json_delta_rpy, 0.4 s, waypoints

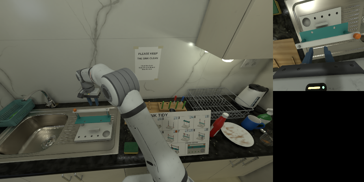R 557 395 1125, 1 0 -100, 12 99 0, 34. Base. Camera 10 143 1634, 79 -6 -61, -8 -100 0

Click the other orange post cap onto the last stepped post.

{"arm": {"position": {"x": -0.7, "y": -150.0, "z": -19.2}, "rotation": {"roll": -0.2, "pitch": 0.0, "yaw": -6.8}}}
